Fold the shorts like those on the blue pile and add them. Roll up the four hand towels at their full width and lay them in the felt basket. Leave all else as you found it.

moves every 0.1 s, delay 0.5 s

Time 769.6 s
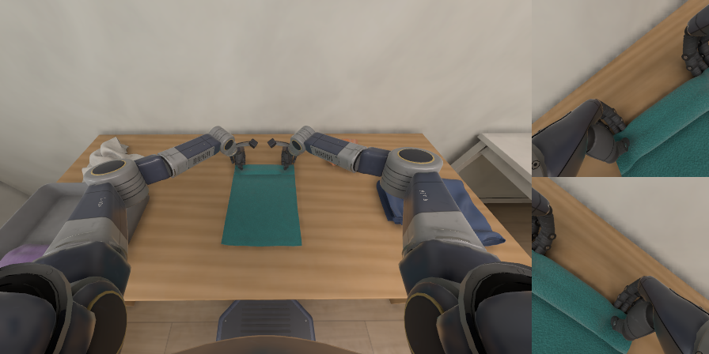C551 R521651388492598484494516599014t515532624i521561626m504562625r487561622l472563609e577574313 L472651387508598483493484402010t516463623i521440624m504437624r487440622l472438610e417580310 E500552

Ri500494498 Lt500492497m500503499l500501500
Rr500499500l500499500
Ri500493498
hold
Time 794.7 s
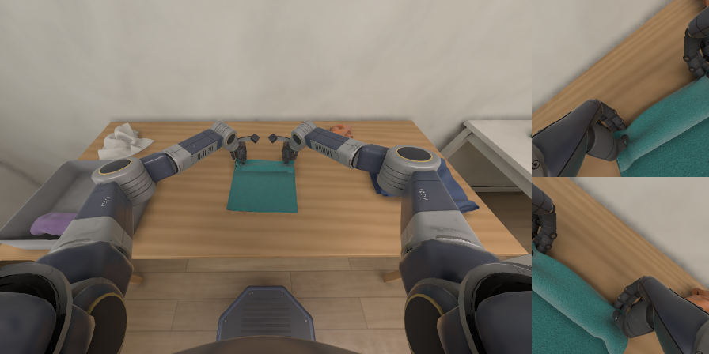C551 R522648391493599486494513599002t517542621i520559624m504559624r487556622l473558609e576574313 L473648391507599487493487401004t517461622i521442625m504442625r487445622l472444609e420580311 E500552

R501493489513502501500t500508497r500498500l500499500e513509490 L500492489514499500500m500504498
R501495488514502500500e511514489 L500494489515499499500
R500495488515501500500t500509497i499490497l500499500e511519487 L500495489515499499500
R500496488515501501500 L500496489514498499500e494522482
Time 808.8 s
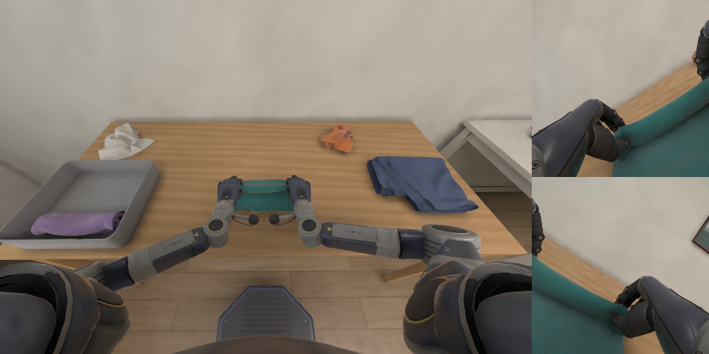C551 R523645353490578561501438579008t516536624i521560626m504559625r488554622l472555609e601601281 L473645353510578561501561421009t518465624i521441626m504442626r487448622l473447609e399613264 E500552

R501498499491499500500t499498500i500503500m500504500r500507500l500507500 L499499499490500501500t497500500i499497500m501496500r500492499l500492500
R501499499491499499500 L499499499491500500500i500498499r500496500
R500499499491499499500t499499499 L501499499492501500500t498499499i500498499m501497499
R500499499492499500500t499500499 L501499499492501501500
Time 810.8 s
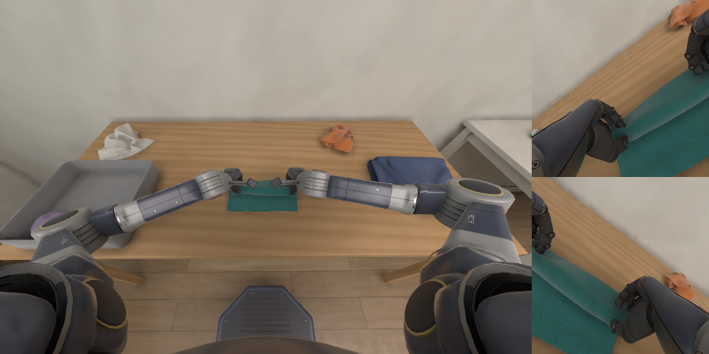C551 R523643351491599506495494600024t515527624i521566625m504567625r488567622l473569609e602579295 L472643351509599506495506400012t516461622i521435624m504434624r487435622l472433609e395594286 E500552

R500493507497499500500e497489506 L500493506t499509501
Re498495503 L500496503499500500500
R500498499 Lt500501500
hold
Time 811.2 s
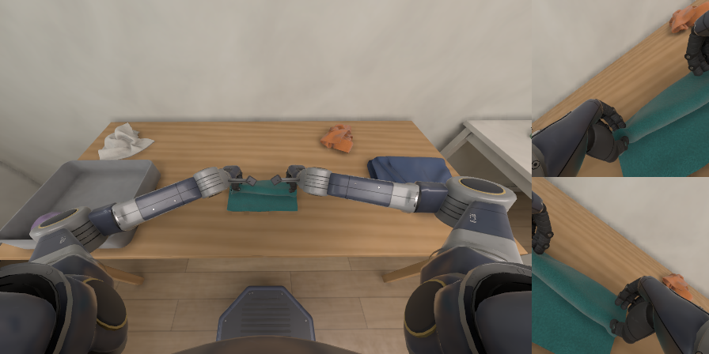C551 R523640353491599506496494600025t515527624i521567625m504567625r488567622l473569609e602578296 L473641353509599507495507400014t516464623i521435625m504434624r487437622l472435609e395593288 E500552

hold
hold
R500506507494500500500t500496500i500504500m500504500r500505500l500504500 L500506506494500500500t500503500i500496500m500496500r500496500l500496500
R500512515488499499500t500491500i500509500m500509500r500510500l500509500 L500512513488501501500t500509500i500490500m500490500r500490500l500490500
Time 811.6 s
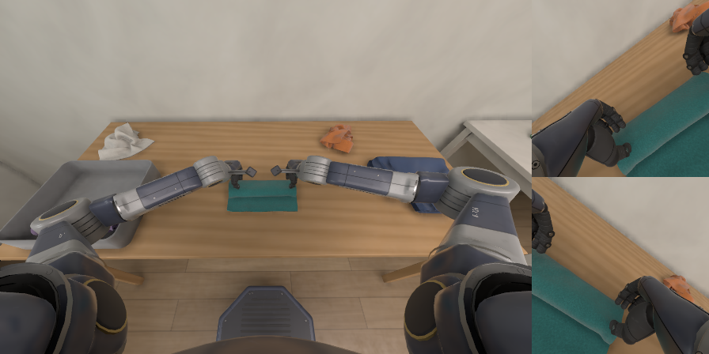C551 R523638355491600502495498600028t515525624i521568625m504568625r488568622l473571609e601574298 L473638355509600502495503400028t515475624i521432626m504433625r487432622l472430609e396590290 E500552

R499514519486499499500 L500514517486501501500i500491500
R499514517487499499500t501497500i500502500m500503500r500502500l500503500 L500513516487501500500t500502500i500498500m500498500r500498500l501498500e515491519
R499512509491499500500t501499500i499500500m500501500r500500499l500501500e486501510 L500512509491501500500t500501500i500500499m500499500r501500500l501500500
R499512502495499500500t500501500i500499500m500499500r500498500l500499500e492502505 L500512502495501500500i500501500m500501500r500501500
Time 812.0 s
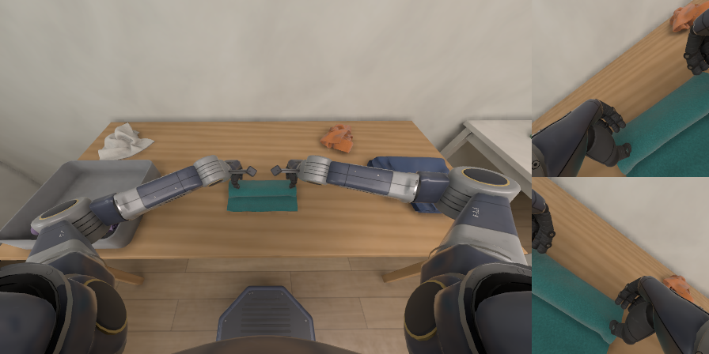C551 R523639356491600501495499600028t515525624i521568625m504568625r488568622l473571609e601574298 L473639356509600501495502400027t515474624i521432626m504432625r487432622l472430609e396590291 E500552

R500513499496500500500 L501513499496500500500
R500513498496500500500 L500513499496500500500
R501508499 L500509499t501500500
R500503499
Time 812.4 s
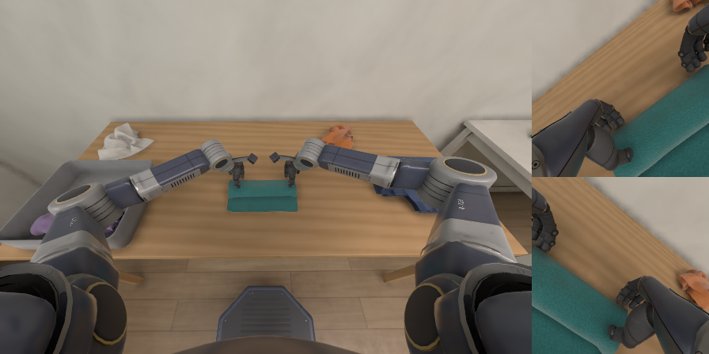C551 R523645362493598481494519598043t515518624i521576625m504576626r488576622l472578609e595573303 L473645362508598481493481402042t515481624i521425626m504425625r487424622l472422609e402587298 E500552

hold
Rt500500501 Lt500498500
Rt500503501i500498500m500497500r500498500l500497500 L500502499499500501500t500496500i500502500m499502501r500503500l500503500
R500501499499500500500t501505500i500497500m500498500r500494500l500493500 Lt500493499i500504499m500501500r500507500l500507500
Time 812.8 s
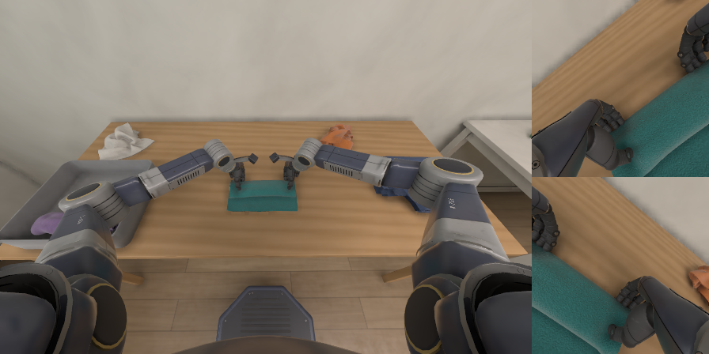C551 R523650363493596474493525597042t515519624i521575625m504575625r488575622l472578609e592575305 L473650362508596475493475403043t515482624i521425626m504425625r487424622l473422610e405588300 E500552

Rt501512498i499493499m500496499r500494500l500493500 L500503499499500500500t501486498i500508499m500503500
R500502499499500499500t502519495i499490498m500494498r500494500l500494500 L500503499498500500500t501481496i500510498m500504499r500505500l500505500
R500502500499500499500t501518496i500491498 Lt501482496r500503500l500503500
R500501501499500500500i500493499r500497500l500497500 L499502499498500500500t501485497i500507499m500504500r500504500l500503500
R501501501498500500500t500511498i500495499m500497500r500497500l500497500 L499502499498500500500t500488497m500503500r500504500l500504500
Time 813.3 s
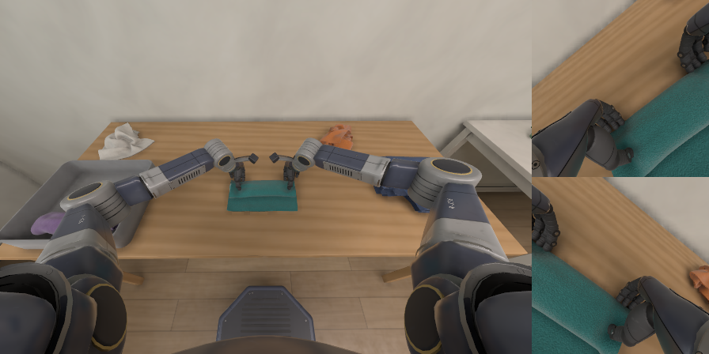C551 R523650363493596474493526596040t515519625i521574625m504574625r488574622l472576609e591575306 L473650363507596474493475404041t515482625i521426626m504426625r487426622l473423610e405588300 E500552

R501502500498500500500i500495499m500497500 L499503500498500500500i500505500m500503500r500504500
R501502500498500500500t500511497i500495499m500496500r500497500l500497500 L499503500498500501500t500489497i500505499m500504499r500504500l500504500
Ri500494499r500497500 Li500505499
Rt501511497m500497500l500497500 Lt500488497m500503500r500503499l500503500
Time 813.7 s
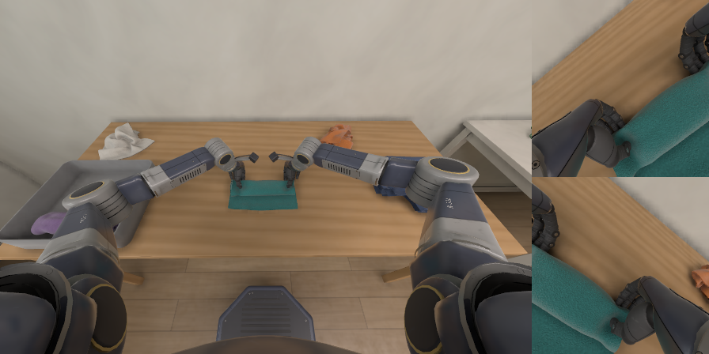C551 R523650363493596471493528596022t516530623i521566624m504569624r488568622l472569609e590575307 L473650363507596472492473404024t516471623i521435624m504431624r487431622l473430610e406587301 E500552

Rm500497500r500498500 L499502499500500500500i499504499
Rt501512497i500495499r500498500 Li499504499m500503500
Ri500494499m500497500r500498500l500498500 Lt500488497i500505499r500502500l500501500
Rt501512497r500498499 Lt500488497l500501500
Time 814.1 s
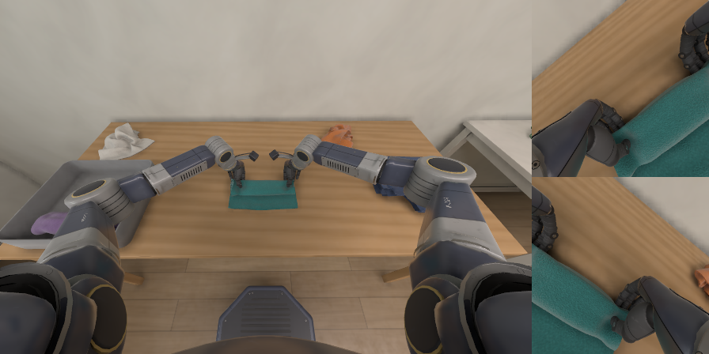C551 R523650363493595468493531595018t516532623i521564624m504566624r488565622l472566609e590575307 L473650363507595469492469405018t516469623i521438624m504434624r487436622l473434610e407587302 E500552

Rt501513496i499493498m500497499r500498499l500498500 Li500506499m500503500r500503500l500502500
Rm500496499r500497500l501498500 Lt500487496
Rr500498500 Li499506498m500504499r500503500l500502500
Lt500486496i500507498
Rt501513496
Rr500499500
R501500498503500499500t501514496 L499501498503500500500r501502499l500501500
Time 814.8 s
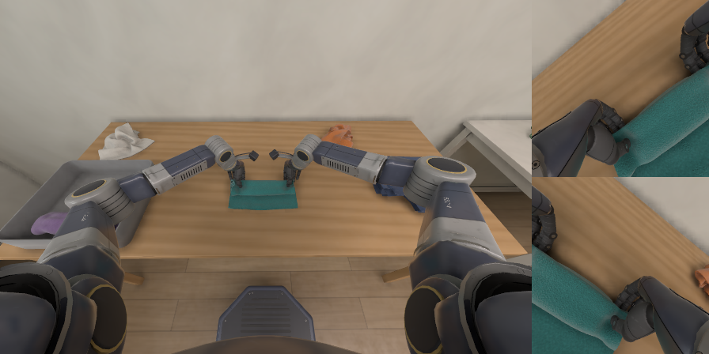C551 R523650363493595468493531595014t516533623i520561624m504562624r488560622l472561609e590575307 L473650363507595469492469405014t517468623i521440625m504437625r487439622l472438610e407587302 E500552

R501497497508501499500 L500498497507499500500t500486496m500504499
R501495496511501500500i500493498 L500495495511499500500
R501493495512501501500m500497499l500499500 L500494495512499500500r500502500
R501493495512501501500r500499500e510498493 L500493495512499499500t500487496i499508498r500502500l500501500e489502490
R500493495512501500500 L500493495512499499500m500504499r500502500
R500491494512501500500m500496499r500498500 L500491494512499500500
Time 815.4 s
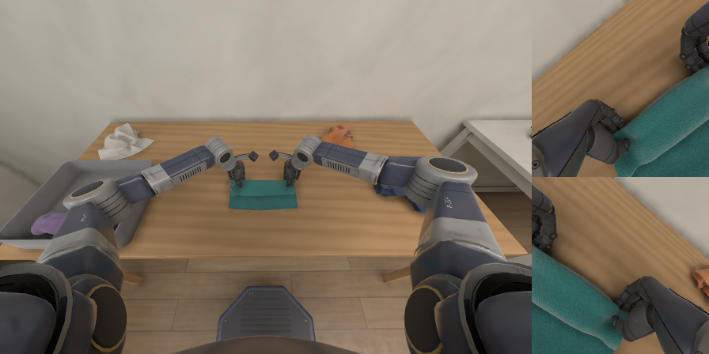C551 R522650363493595471493528596013t516534623i520561624m504562624r488559622l473561609e590575307 L473650362507596471492472404013t517467623i521440625m504437624r487441622l472440610e407587301 E500552

R500490491513501501500i500492498 L500490491513499500500t500488496i500509497r500502500l500501500
R501490490514501501500l500499500 L500490489514499499500m501505499
R500490489514502501500t500511496 L500489489514498499500t500488496
R500491489514502501500e507511489 L500491489514499499500r500502499l500501500
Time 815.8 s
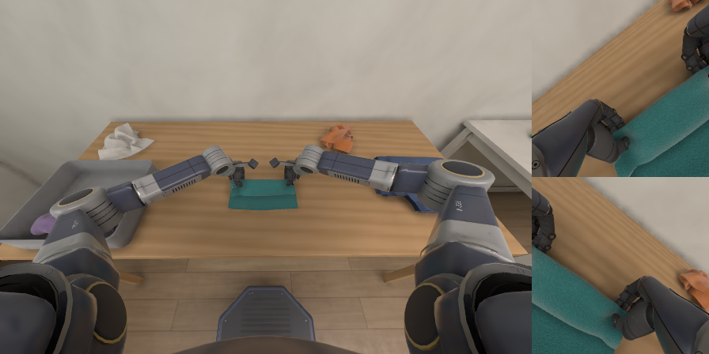C551 R523647361492599488494511599010t516536623i520561624m504562624r488559622l473560609e595574303 L473647361508599488493489401010t517464623i521439625m504438624r488442622l472441610e402589297 E500552

R500493488514501501500 L500493489514499499500t500488496i499510497
R500494488514501500500 L500494488514499499500e496515480
R500495488514501500500i500492498 L500495488514499500500t500488496e497515480
R500496488514501501500 L500496488514498500500t500487496m500505498r500502500l500501500e499517478
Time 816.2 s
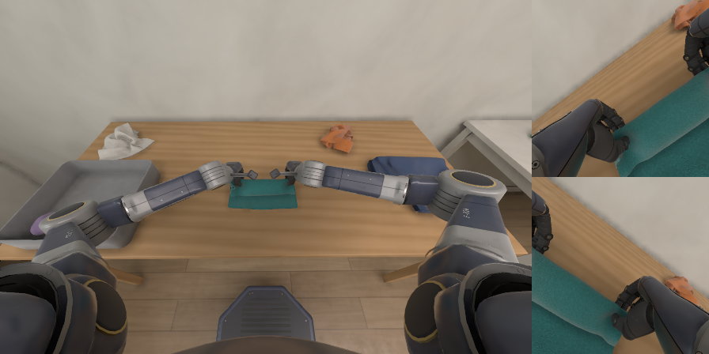C551 R523643359491599508496491600009t516536623i521561625m504561625r487558622l473559609e599577299 L473643358509599509495509401009t517463623i521440625m504439625r488443622l472442610e398592290 E500552

R500498488514501501500t500511497 L500498488514498499500e501517477
R500500489513501500500m500495499r500499499l500499500 L500500489513499499500e501515476
R500501490513501500500i499491497 L500501490513499500500i500511497e502514477
R500502488511501501500t500511496r500498500 L500502488511499500500e501511480
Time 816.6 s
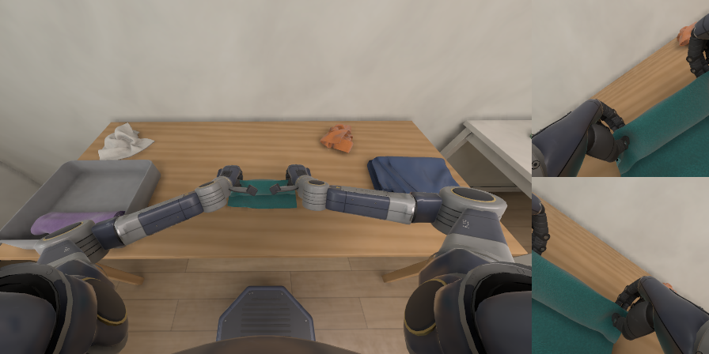C551 R522640355491595529498470595009t516537622i521561625m504561625r488557622l473559609e602583293 L473640354510595530497530405009t517463623i521440626m504439625r487444622l472443610e395599281 E500552

R500503484508501501500t500512496i499490497m500494498r500498500l500499500 L500503485508500500500i499512496m500506498
R500504482505500500500i500490497l500499500 L500504483504500500500t500487496r500502500l500501500
R500506481 L500506482
R500508482499500500500r500498500l500499500 L500507482
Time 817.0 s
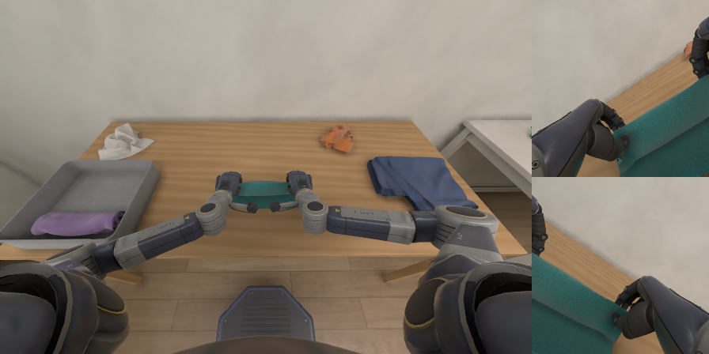C551 R522639351490587548500452588008t516538623i521561625m504561626r487557622l473558609e603592287 L473639351510587548500549413008t517462623i521439626m504439625r487445622l472444610e395606271 E500552

R500509484497500500500m500494497 L500508483497500500500t500486495i500512496m500506498r500502499l501501500
R500508486496500500500i499490497 L500508486496500500500
R500506488496500499500 L500507488497500500500
R500503492 L499504492498500500500
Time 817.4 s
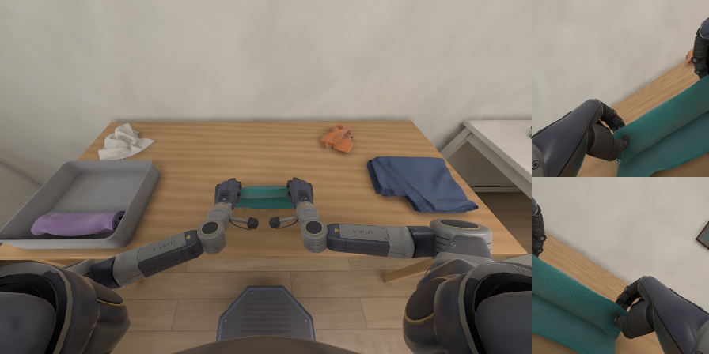C551 R522640345490581557501443582008t516538623i521561626m504561626r487556622l473557609e603597282 L473641344510582557500557418008t517462623i520440626m504440626r487445622l472444610e395610264 E500552

R500501496 L499501496l500501500
Ri500490497
hold
Rt501513496m501494498
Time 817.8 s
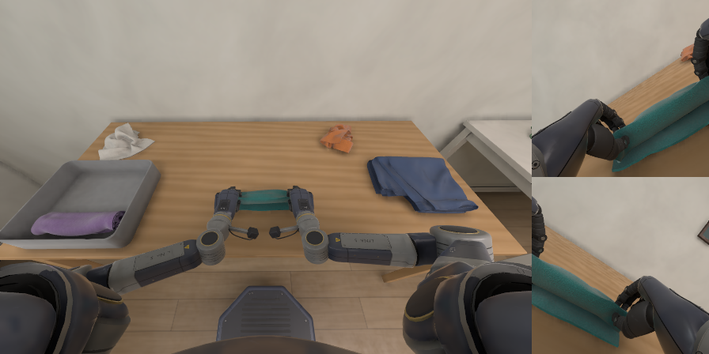C551 R522644338490584554501446584008t516538623i521560626m504561626r487555622l472556609e604599279 L473644338510584554500554416007t517462624i521440626m504440626r487446622l473445610e394609261 E500552

R501500499501500500500l500499500e500498502 L500500499501500500500t500486495
R501500499505500501500e499501501 L499500499505500500500t500487496
R501499499509501501500t501514495i500489496m500493497r500498499 L499500499509499500500
R502499498511501501500l500499500 L499499498511499499500t500488496i499511497
R502499498508501500500t500511496i499490497m500494498 L499499498508499499500
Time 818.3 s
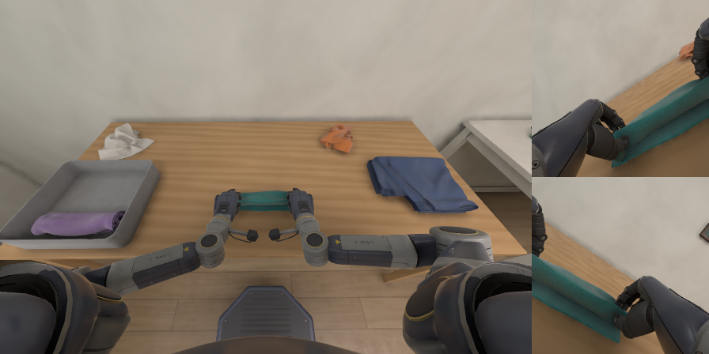C551 R522645337491585553500447585008t516538623i521560626m504560625r487555622l473556609e604599279 L473645336510584553500553415007t517462624i521440626m504440626r487447622l473446610e393609260 E500552

R501500499499500499500t500509497i499492497 L499499499499500500500t499493497i500508497m501504498r500499500l500498500
R500499500491499499500t500508498m500495498 L499499500491501501500t499499499i500504498m500502499r500497500l500495500
R501498501487499500500t500507498i500493498 L499499501487501501500t498501501i500502499r500495500
R501498500487499500500t500507498 L500499500487501501500t498503500i500500499m500500499r500494500l500494500
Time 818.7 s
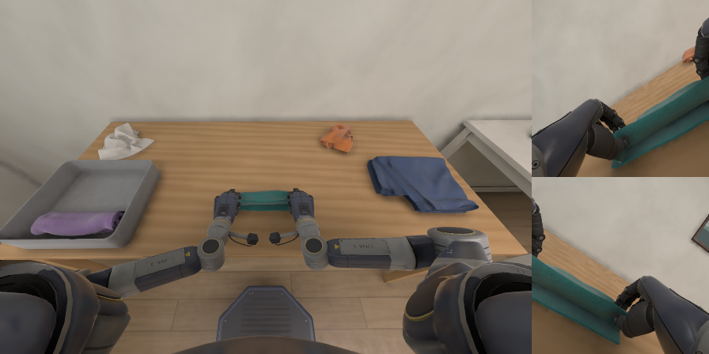C551 R523644337490579560501440580007t516538623i521560626m504560626r487554622l472555609e603600279 L473644337510579560501561420007t517462624i521440626m504440626r487447622l473446610e394610259 E500552

R500499499489499499500t499505499i500496499m501497499r500502500l500502500 L500498499488501501500t498501500
R500499499490499499500t499500499i499499499m501499499r500505500l500506500 L499498499490501501500m500499500l500497500
R500499499490499499500t499499500i499501500m501500500r500506500l500507500e502490508 L499499499490501500500t498499500
R500499499490499500500t499497500i499503500m500503500r500507500l500507500 L500500499490501500500t498501500i500499500m500498500r500498500l500497500
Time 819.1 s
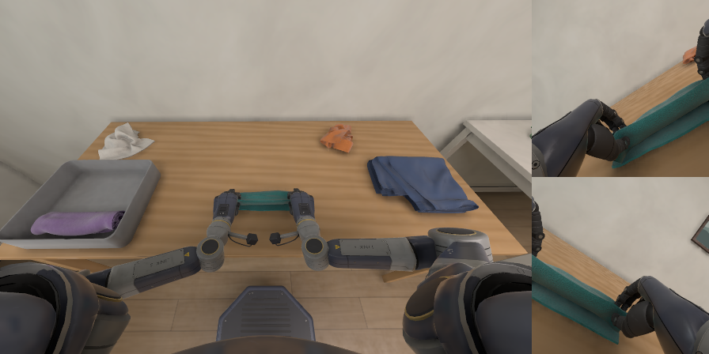C551 R523644337490582557501443582008t516537624i521559626m504560626r487554622l472555609e604600278 L473644337510582557500557418009t517465624i521440626m504441626r487445622l473443609e393609259 E500552

R500499499491499500500t499498500i500503500l500505500 L500499499491501501500i499498500
R500499499492500499500i500503500 L500499499492501501500t499500499
R500499499492500499500t499499500 L500499499493501500500m500499500
R500499500492499500500t499498500i500503500m499503499r500502500l500502500 L500499499492500500500t500501499i500497500m500497500r501498500l500498500
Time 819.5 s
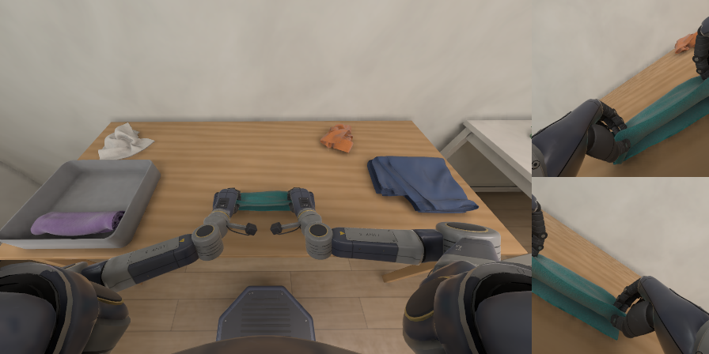C551 R523644336490590541499458591010t516534624i521559625m504560625r487556621l472558609e605596280 L472644336510590542499542409013t515468625i521440625m504440625r487440622l473438609e393608262 E500552

R500499499490499500500i500502500 L500500499490500501500e501493515
R500500499489499499500t500497500i500503500m500505499r500504500l500504500 L500500499489501501500t501504500i500495500m500495500r500496500l500496500
R500500499490499499500m500503500 L500500499490501500500
R500499498492499500500i500502500m501501501 L501499498492501500500i500497500
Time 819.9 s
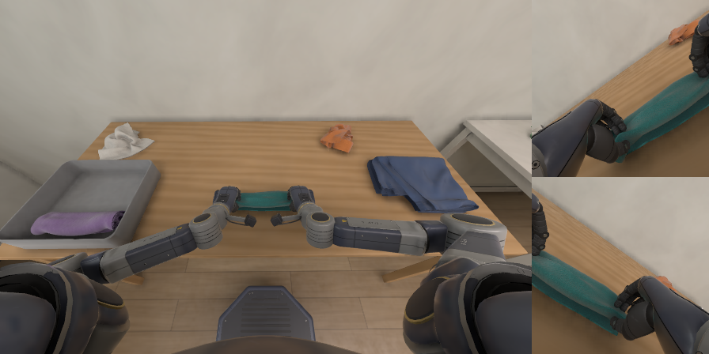C551 R523644336491595529498471596016t515531624i521562625m504562626r487562622l472564609e606593283 L472644336510595529497529404016t514469624i521438625m504438625r487438622l473436610e393606266 E500552

R500497498495499500500e500491506 L500498498495501500500r500499500
R500496499497500500500t500499500i500502500r500501500l500501500 L500497499497500500500i501499500m501499500r500499500
R500496499498500500500i500501500 L500496499498500500500
R500496499 L500496499
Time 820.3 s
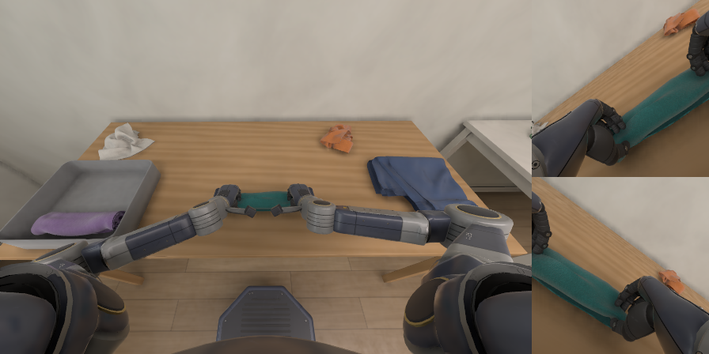C551 R523645335491599514496486599022t515529625i521565625m504566624r487565622l472567609e606589286 L472645335509599514496514401022t514471624i521434625m504434625r488435622l473433610e393604271 E500552

R500495500i500499500 L500495500m500501500
R500495500501500500500 L500495500501500500500i500501500m499502500
R500495500 L500495500i500502500
R500494501501500500500t500499500i500501500m500501500l500501500 L500494501501500500500t500501500i500501500m499501500r500499500l500499500
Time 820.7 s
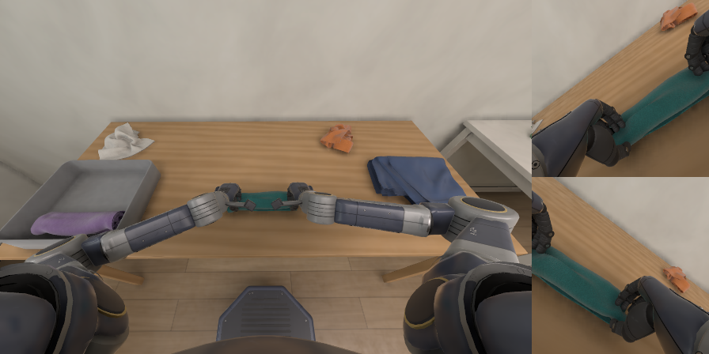C551 R523644334491599506496493600024t515528625i521567625m504567626r487567622l472569609e606585288 L473644334509599507495507400026t515473624i521432625m504432625r487433622l473432610e393602274 E500552

R500493505500500500500i500501500 L500493505500500500500
R500492508498500500500i500502500m500502500r500501500 L500492508498500500500t500502500i500499500m500499500r500499500l500498500
R500492509496500500500t500499500i500501500 L500492509496500500500
R500493508497500500500 L500493508
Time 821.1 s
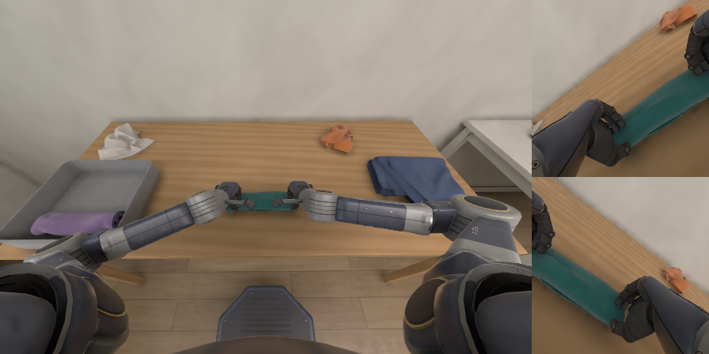C551 R523642335491599506495493600024t515527625i521567625m504566626r487567622l472569609e606584288 L473642334509599507495507400026t515473624i521432625m505432625r487433622l473432610e393601275 E500552

R500495504 L500495504499500500500
hold
hold
hold
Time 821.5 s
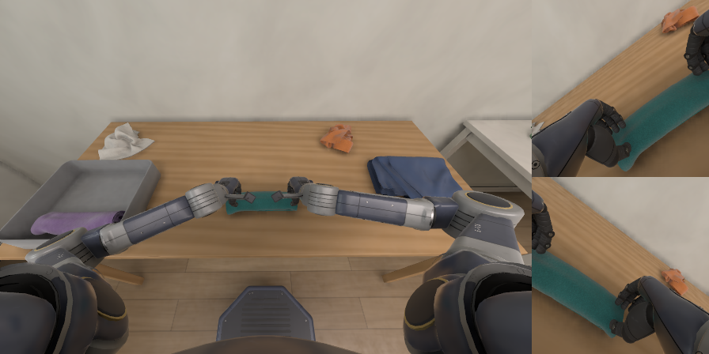C551 R523639337491599505495495600027t515526625i521568625m504568626r487568622l472570609e606583290 L473639337509599505495505400027t515474624i521433625m504433625r487432622l472430609e394600277 E500552

R499500500r500501500l500501500 Lt500501500i500498500m500498500r500498500l500498500
R498500501499500500500t501492500i500508500m500507500r500508500l500508500 L502500498499500500500t500507500i500492500m500492500r500492500l500492500
R497499502t501496500i500504500m500503500r500504500l500504500 L503499497t500504500i500495500m500495500r500495500l500495500
Rt500489500i500511500m500510500r500511500l501509500 L502499498t500512500i500489500m500489500r500489500l500489500
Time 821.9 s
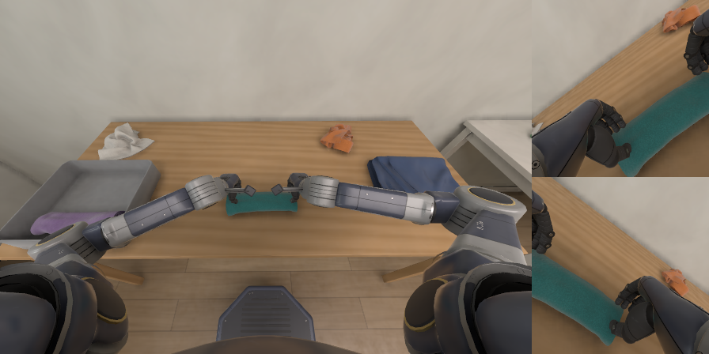C551 R523637339491600503495497600028t514526625i521568625m504568626r487568622l472570609e605581291 L473637339509600503495503400028t515475624i521432625m504432625r487432622l472430609e394599280 E500552

R499499500t500498500i500502500m500502500r500502500l500502500 Lt500504500i500497500m500497500r500497500l500497500
R500500500499500500500t500490500i500509500m500510500r500510500l500510500e499496503 Lt501511500i500490500m500490500r500490500l500490500
Rt500486500i500513500m500513500r501513500l500514499 L501500500499500500500t501512500i500488500m500488500r500488500l500489499e500496504
R500500499t500487500
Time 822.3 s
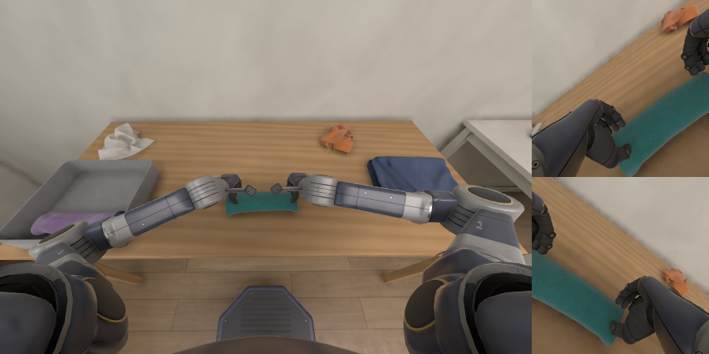C551 R522637339491600502495498600034t515522625i521572625m504572626r487572622l472574609e605581292 L473637338509600502495502400035t515478624i521428625m504428625r487427622l472425610e394599280 E500552

Lt500507500
Rr500502500
hold
Rt500498500i500502500m500503500r500502500l500501499 Lt500502500i499498500m500498500r500497500l500496499
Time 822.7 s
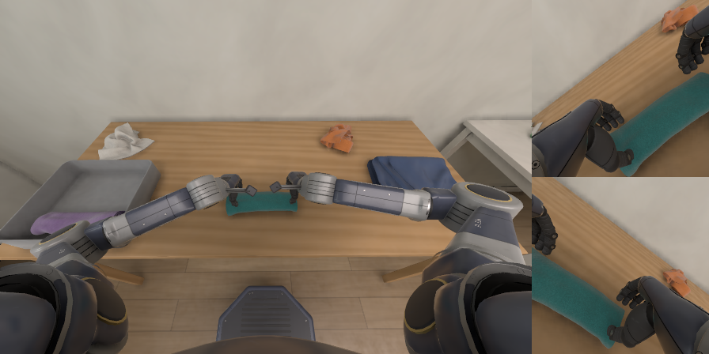C551 R522637340491600501495499600050t515515625i521579626m504579626r487580622l472582609e604580293 L473637338509600502495502400053t515487624i522419625m504419625r487419622l472416610e395599281 E500552

R500500499t500498500 L499500499t500502500
R500502499t500495500i500505500m500505500r500505500l500504498 L499502499t500503500i500497500m500497500r500497500l500496498
R500508499t500488499i500512499m500512499r500512500l500507497 L500508499t500510500i500490500m500489500r500490500l500491496
R500513499t500487498m500514499l499513494 L500513499t500514499i500486499m500486500r501489500l499489495
R500517499r500509500 L500517499
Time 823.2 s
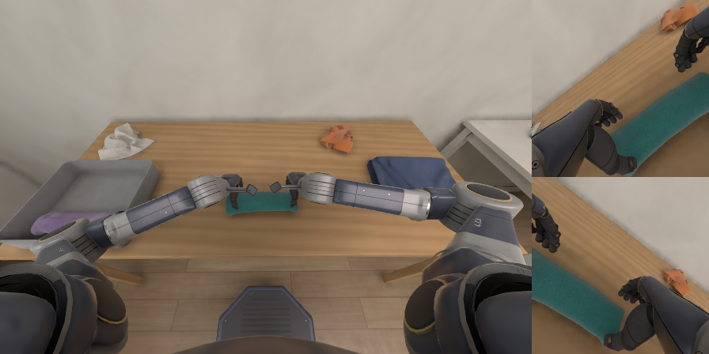C551 R522637340491600501495499600071t515504625i521590626m504589626r488590622l472592608e604580293 L474638338509600501495501400071t515496624i522410625m504410625r487410622l473410609e395598282 E500552

R500518499i500504499m500505500r500505500 L500518499r500494499l500496498
R500516499l499504498 L500516499
R500514499e498504500 L500514499
R501513499i500501500 L500513499r500499500
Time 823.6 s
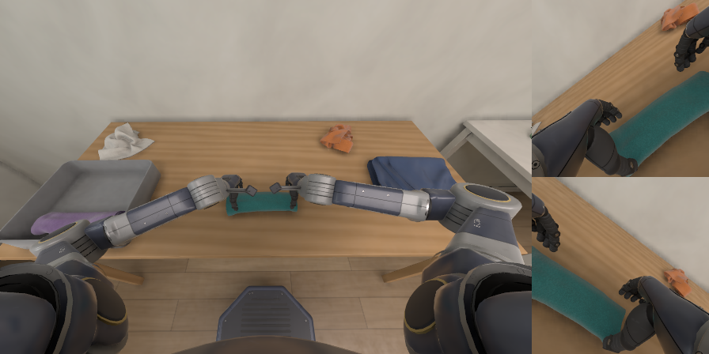C551 R522639340491600501495499600083t515498625i521596626m504595626r488596622l473592608e604581292 L473639339509600501495501400080t515501624i521405626m504406625r487405622l472405607e395599281 E500552

R500511499 L500511499
R500507499 L501507499e500499501
L500502499e499497503
Le500499502
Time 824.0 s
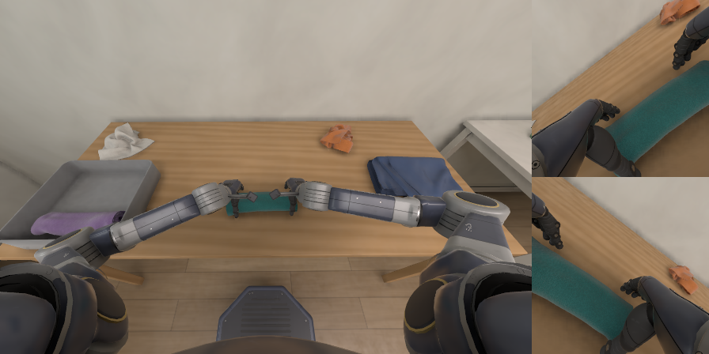C551 R522647340491600501495499600096t515489623i521604624m504606625r488606622l472603603e603585291 L473647338509600501495501400096t515512623i521394624m504394625r487394621l472396602e395602278 E500552

hold
hold
hold
Rt500502501i500498501m500497500r500497500l500498501 Lr500504500l500502501
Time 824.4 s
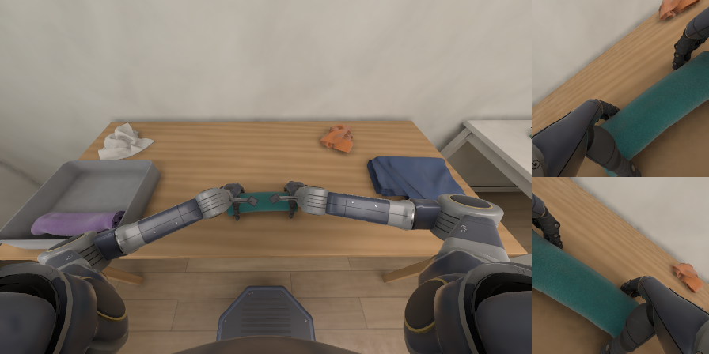C551 R522652340491600501495499600096t515488623i521606624m504606625r488607622l472604602e603587291 L473652338509600501495501400096t515512623i521394624m504394625r487393621l472396602e396603277 E500552

Lt500494502i500503501m500502500r500506500l500504502
R500499499 L500499499t500497501r500502500l500501501
Lt500494502i500503501r500503500l500502501
Rt500503501i500497501m500497500r500497500l500499501 Lt500498500i500503500m500504500r500501500l500499500
Rt500507502i500498501m500498501 Lt500495501i500503501m500501500r500505500l500504502
Rt500502500i500497500m500497500 Lt500489502i500506501m500503500
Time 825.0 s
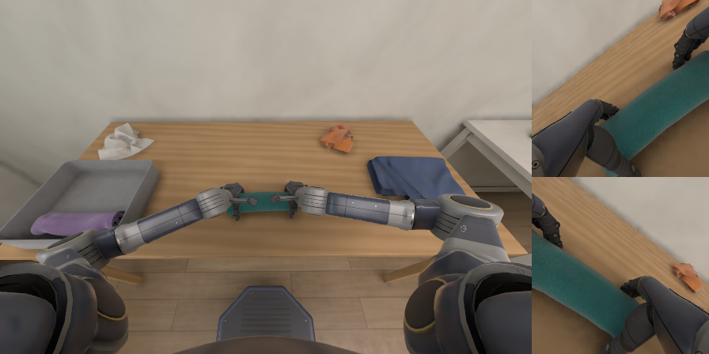C551 R522652340491600501495499600096t515489623i521605624m504606625r488606622l472604603e603587291 L473652338509600501495501400096t515512623i521394624m504394625r487394621l472396603e396603277 E500552

Rt500505501i500499500m500499500r500497500l501497502 Lt500484502i500509501m500504500r500504500l500504502
Rt500509502i500498501m500498500 Lt500490501i500506501
Rt500516502i500497501m500496500r500497500l500497502 Lt500497500i500501500m500502500r500502500l500502501
Rt501514501 Lt500500499i500501500m500502500r500503500l500503501
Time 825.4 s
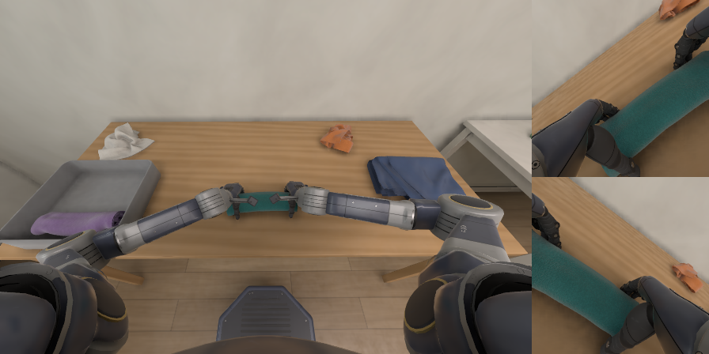C551 R522651340491600501495499600096t515491624i521602625m504602625r488602622l472602604e603587291 L473652338509600501495501400093t515506625i521399625m504398625r488399621l472399604e396603277 E500552

R500499499t501511500i500496501 L500499499
Rt500506499i500497500m500498500r500498500l500499500 Lt500497500i500503500m500502500
Rt500505499i500496500m500497500r500497500l500498501 Lt500490500i500506500m500505500r500503500l500502501
Rt500505499i500496499m500496500r500496500 Li500506500
